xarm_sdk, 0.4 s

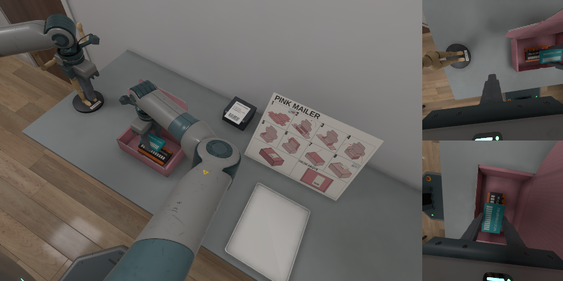R 608 83 107, -1 0 -100, 100 -2 -1, 54. L 594 335 221, 0 0 -100, -3 -100 0, 0. Base. Camera 239 -290 918, 51 19 -84, 48 -87 10
right.set_servo_cartesian([607.7, 83.2, 107.2, -179.5, 0.2, 88.6])
right.set_gripper_position(357)
left.set_servo_cartesian([594.5, 335.4, 220.9, -180.0, -0.2, -1.7])
left.set_gripper_position(0)
base.move(0.0, 0.0, 0.0)

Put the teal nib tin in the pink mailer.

right.set_servo_cartesian([609.9, 89.2, 55.5, -180.0, -0.1, 88.5])
right.set_gripper_position(292)
left.set_servo_cartesian([594.6, 334.6, 221.1, -179.9, -0.1, -1.7])
left.set_gripper_position(2)
